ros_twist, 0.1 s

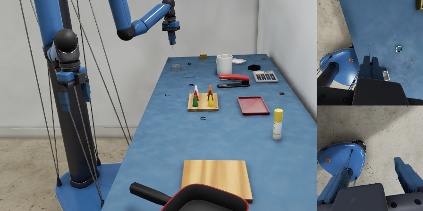R 331 -389 968, 0 0 -100, 0 -100 0, 94. L 219 555 988, 3 6 -100, 100 -1 3, 4. Base. Camera 1145 -1164 1370, -49 79 -37, 86 50 -7

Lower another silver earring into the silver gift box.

right_twist: {linear: {x: 0.000, y: 0.000, z: 0.000}, angular: {x: 0.00, y: 0.00, z: 0.00}}
right_gripper: {position: 0.094}
left_twist: {linear: {x: 0.088, y: -0.137, z: 0.051}, angular: {x: 0.16, y: -0.17, z: 0.07}}
left_gripper: {position: 0.000}
cmd_vel: {linear: {x: 0.000, y: 0.000}, angular: {z: 0.00}}
